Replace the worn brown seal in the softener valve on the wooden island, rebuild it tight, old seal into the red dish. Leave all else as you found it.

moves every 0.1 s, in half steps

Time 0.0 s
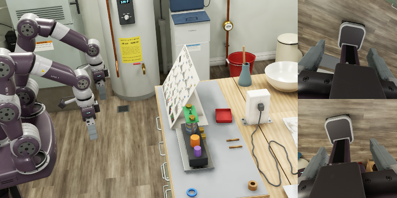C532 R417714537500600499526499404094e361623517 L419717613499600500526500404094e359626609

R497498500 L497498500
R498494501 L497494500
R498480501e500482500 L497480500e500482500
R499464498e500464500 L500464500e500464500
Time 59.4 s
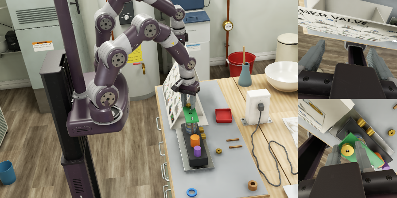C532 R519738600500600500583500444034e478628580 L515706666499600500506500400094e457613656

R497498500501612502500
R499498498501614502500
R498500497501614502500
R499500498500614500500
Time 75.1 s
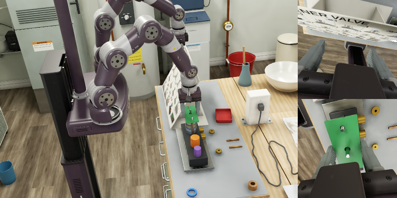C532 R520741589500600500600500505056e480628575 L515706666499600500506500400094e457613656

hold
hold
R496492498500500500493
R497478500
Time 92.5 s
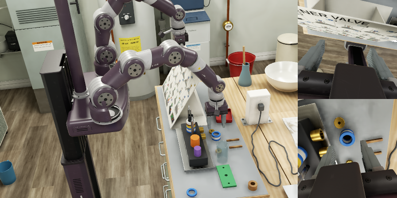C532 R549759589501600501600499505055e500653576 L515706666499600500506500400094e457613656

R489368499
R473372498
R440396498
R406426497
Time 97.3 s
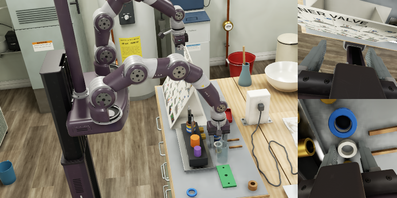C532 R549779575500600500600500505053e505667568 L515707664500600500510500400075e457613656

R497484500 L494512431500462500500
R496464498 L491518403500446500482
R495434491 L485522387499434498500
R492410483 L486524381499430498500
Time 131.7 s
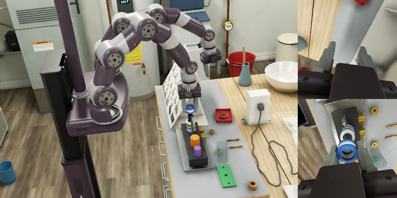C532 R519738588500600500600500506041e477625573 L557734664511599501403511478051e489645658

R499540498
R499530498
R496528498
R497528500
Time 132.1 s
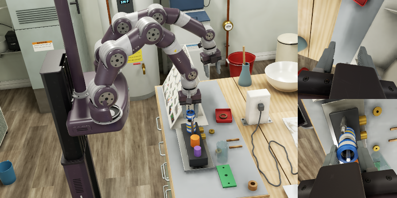C532 R519745588500600500600500506041e481629575 L557734664511599501403511478051e489645658

R497526500
R499524498
R499514498
hold
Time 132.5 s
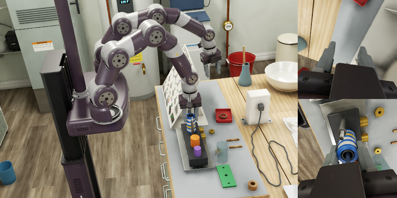C532 R519749588500600500600500506041e484633576 L557734664511599501403511478051e489645658

hold
R496500498500500500514
hold
hold
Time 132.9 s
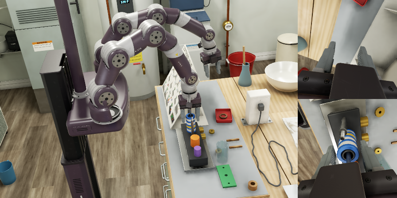C532 R519749588500600500600500506055e484633576 L557734664511599501403511478051e489645658

hold
R499490498
R499476498
R498452501
R497430500
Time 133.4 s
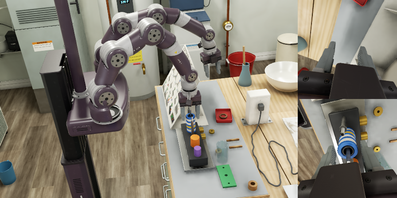C532 R519744588500600500600500506055e481629575 L557734664511599501403511478051e489645658

R506422488
R522430470
R541456448500500500505
R559486426
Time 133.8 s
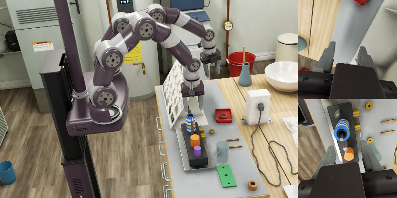C532 R524731583501600501600499506060e477623569 L557734664511599501403511478051e489645658

R568506411498500501504
R571514406
R571520406499502498504
R568530411
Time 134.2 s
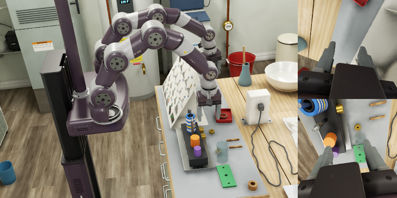C532 R538733564499600501600501505068e487629560 L557734664511599501403511478051e489645658

R559548423
R544568440
R528572461
R512556483
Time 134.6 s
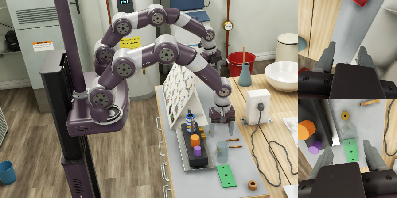C532 R548746551499600501600501505068e497641554 L557734664511599501403511478051e489644658

R502534496
hold
hold
hold
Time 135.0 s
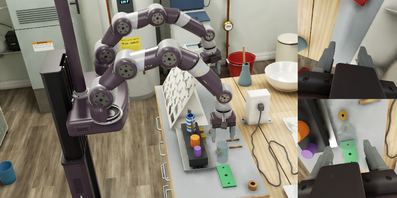C532 R549750551500600500600500505068e498644553 L557734664511599501403511478051e489644658

hold
R500512500
R497526500
R497544500
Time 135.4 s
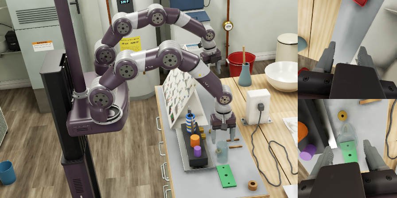C532 R549753551500600500600500505068e499646553 L557734664511599501403511478051e489645658

R497556500
R497552500
R497540500
R498528501
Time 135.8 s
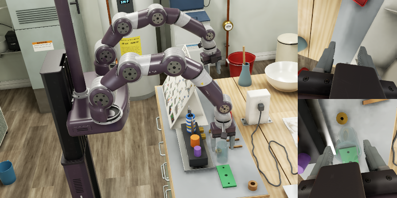C532 R549763551500600500600500505068e502654553 L557734664511599501403511478051e489644658

R498520501
R497512500
hold
hold
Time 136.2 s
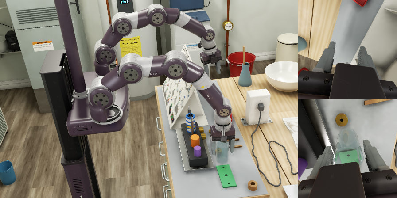C532 R549767551500600500600500505068e503656553 L557734664511599501403511478051e489644658

hold
R497498500500498500478
hold
R497498500500500500500
hold
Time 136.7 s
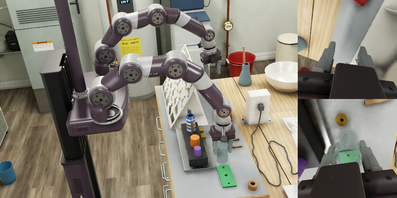C532 R549767551500600500600500505052e503656553 L557734664511599501403511478051e489644658

R498488501500500500492
R498470501
R498440501
R496408501
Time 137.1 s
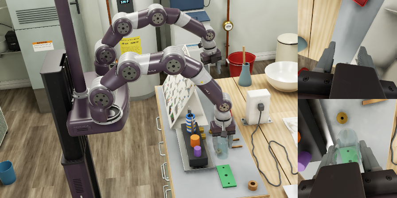C532 R549758551500600500600500505052e501652553 L557734664511599501403511478051e489644658

R497384500
R497372500
R492372509
R480376523
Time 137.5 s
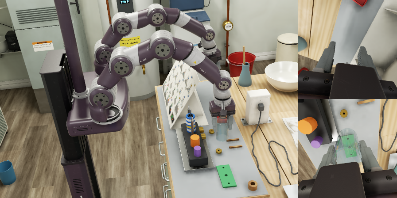C532 R548733552501600500600499505052e493635554 L557734664511599501403511478051e489644658

R462396545
R440428572
R426458591
R418478600
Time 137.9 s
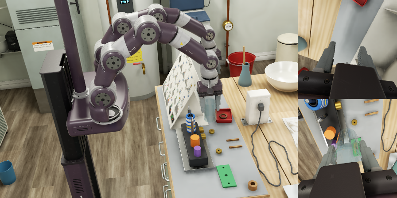C532 R538720565501600499600499505052e480623561 L557734664511599501403511478051e489645658

R417488598
R418492597
R432494581
R450494557
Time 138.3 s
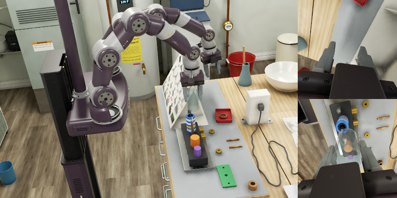C532 R521718586501600499600499506052e470617569 L557734664511599501403511478051e489645658

R470496533
hold
hold
hold
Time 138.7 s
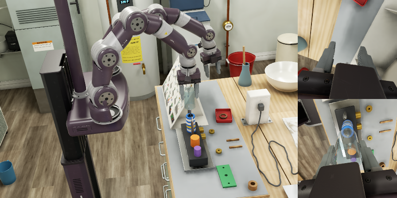C532 R519718589500600500600500505052e468616570 L557734664511599501403511478051e489645658

R497514500
R497532500
R499544498
R499546498
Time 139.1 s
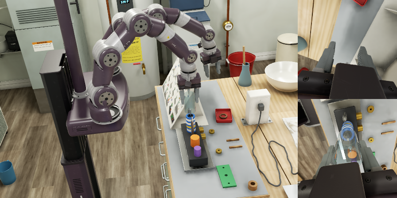C532 R519725589500600500600500505052e471619571 L557734664511599501403511478051e489645658

R499540498
R499530498
R497530500
R497536500
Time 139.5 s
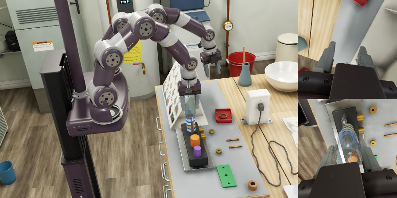C532 R519733589500600500600500506052e475623573 L557734664511599501403511478051e489645658

R497538500
R499538498
R499538498
R496540498
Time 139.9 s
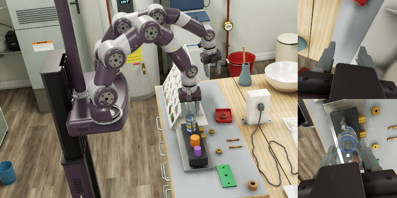C532 R519742589500600500600500506052e480628574 L557734664511599501403511478051e489645658

R497540500
R497538500
R499534498
R499530498
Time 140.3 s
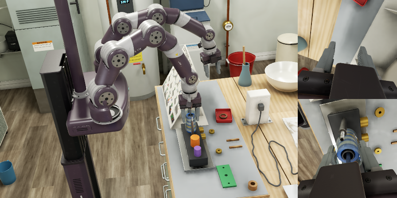C532 R519750589500600500600500506052e484633576 L557734664511599501403511478051e489645658

R499518498
hold
hold
R496498498500500500513
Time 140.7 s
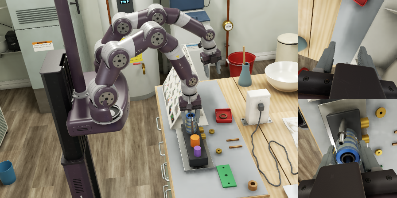C532 R519752589500600500600500506055e485635576 L557734664511599501403511478051e489645658

hold
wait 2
R497496500
R497480500
R497458500
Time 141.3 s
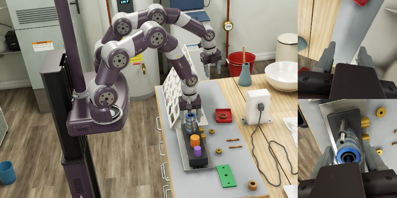C532 R519750589500600500600500506065e484634576 L557734664511599501403511478051e489645658

R499430498
R499412496
R510416474
R522436447
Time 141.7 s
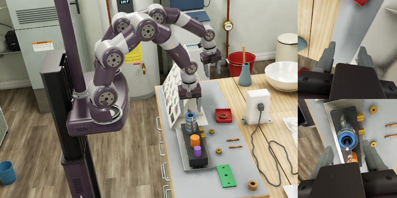C532 R520734587501600500600499506065e477624572 L557734664511599501403511478051e489645658

R538468415
R550494392500500500503
R556508380
R555508379
